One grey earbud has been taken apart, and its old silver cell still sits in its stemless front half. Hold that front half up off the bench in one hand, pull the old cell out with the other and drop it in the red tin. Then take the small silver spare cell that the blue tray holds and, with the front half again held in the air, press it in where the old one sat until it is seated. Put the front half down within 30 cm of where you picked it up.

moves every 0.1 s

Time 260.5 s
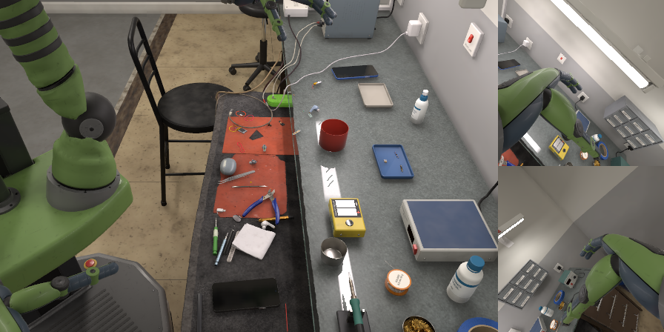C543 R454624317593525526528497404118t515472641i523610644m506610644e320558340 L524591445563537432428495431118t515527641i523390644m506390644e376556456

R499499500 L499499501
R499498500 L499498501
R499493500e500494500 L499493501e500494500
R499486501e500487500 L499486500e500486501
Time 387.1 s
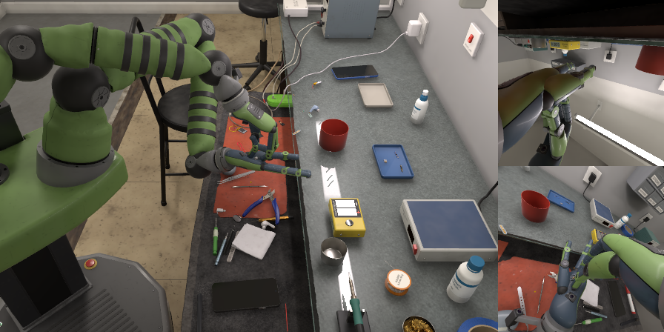C543 R502681456495600498594504465004t516526646i515559644m506533581e390601437 L516667463559422522438473573055t579398600i537334607m506321613e460639538

R497500497511499493500t499498499i500498499
R495501496516499490500
R494501495518499490500t499498499i500498499
R495502495519499489500
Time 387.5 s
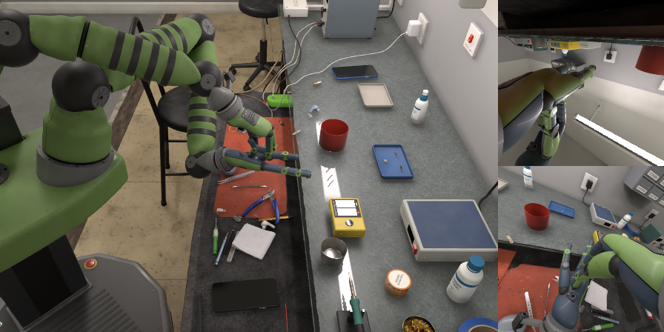C543 R501681456505599514594500467002t516528646i515558644m506533582e387593436 L515667463559422522438473573055t579398600i537334607m506321613e460639538

R495502495518498490500i500498500
R496502496516499491500
R496501497513499492500
R497501498
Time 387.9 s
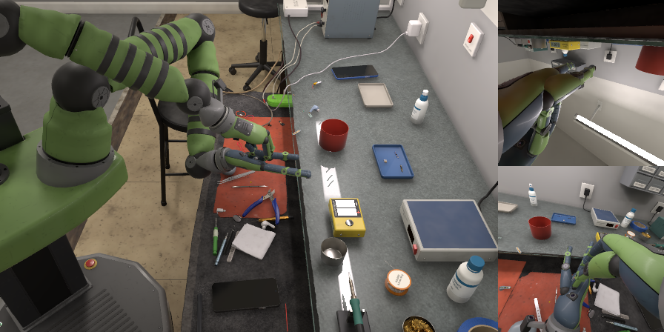C543 R501682455514594530594496468002t516528646i515557644m506533582e387584430 L516667463559422522438473573055t579398600i537334607m506321613e460639538

hold
R498500499
hold
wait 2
Rt499503499i500496500
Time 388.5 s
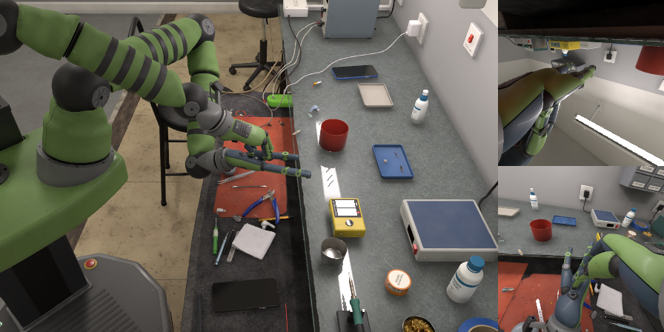C543 R501682455516593532594495467001t516528646i515557644m506533582e387582428 L516667463559422522438473573055t579398600i537334607m506321613e460639538

Rt499505499i500495500
Rt499505499i500494500
Rt499505498i500494499
Rt499501499i500497499
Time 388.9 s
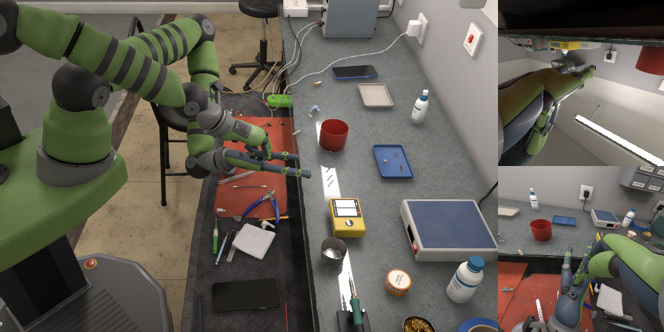C543 R501682455516593532594495467000t517535646i515553645m506534582e387582428 L516667463559422522438473573055t579398600i537334607m506321613e460639538

Rt498501499m500499498
Ri500497498m500500496
Rt498500500
Rm501500496
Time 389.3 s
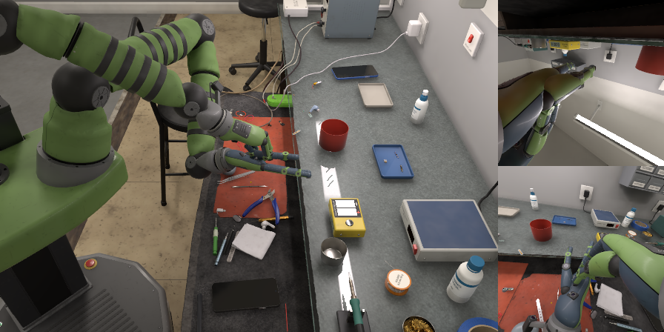C543 R501682455516593532594495467000t516535646i515553644m506535580e387582428 L516667463559422522438473573055t579398600i537334607m506321613e460639538

hold
R498499498
hold
R498498498
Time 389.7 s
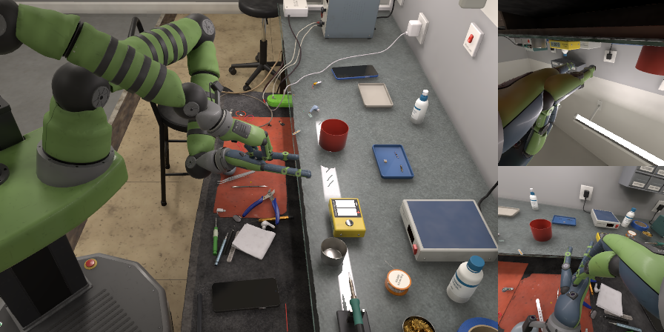C543 R501682455516593532594495467000t516534646i515553644m507534579e387582428 L516667463559422522438473573055t579398600i537334607m506321613e460639538

R498498498
R499498498
hold
Rt499502500m500500496
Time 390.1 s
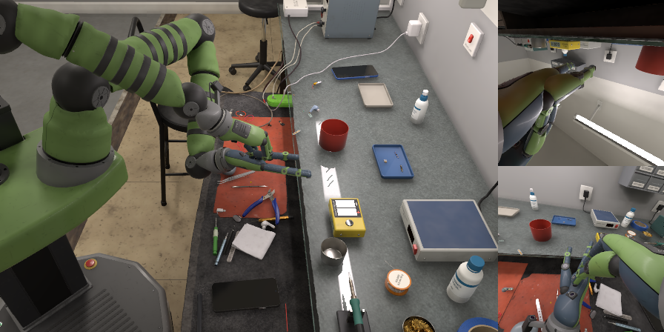C543 R501681455516593532594495467000t517534646i515552643m507534579e387582428 L516667463559423522438473573055t579398600i537334607m506321613e460639538

R499499499 L499499500
hold
hold
hold
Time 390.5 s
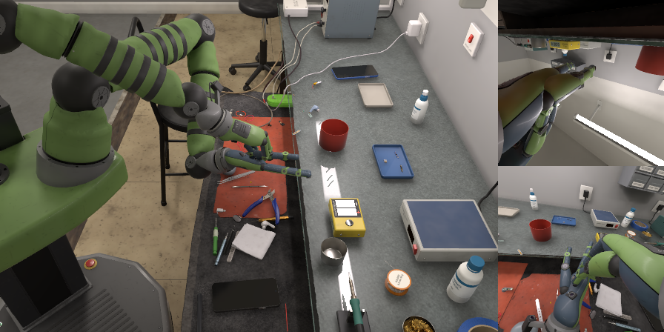C543 R501681455516593532594495467000t517535646i515552643m507534578e387582428 L516667463559422522438473573055t579398600i537334607m506321613e460639538

R499498500
hold
R499497501
Ri500499500
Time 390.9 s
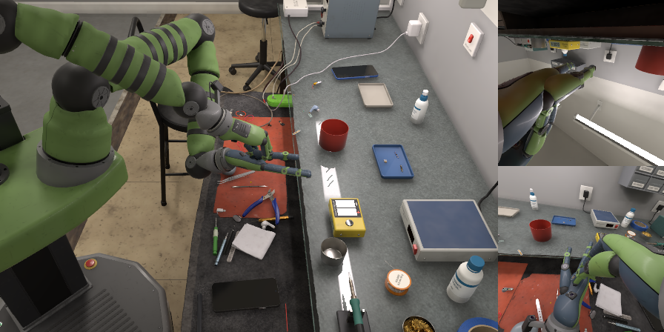C543 R501681455516593532594495467000t517535646i515551643m507534578e387582428 L516667463559422522438473573055t579398600i537334607m506321613e460639538

Rm500500498
Rt499499500i500501500m500500499
Rt499494500i500504500m500500501
Rt499488501i500510501m500499502
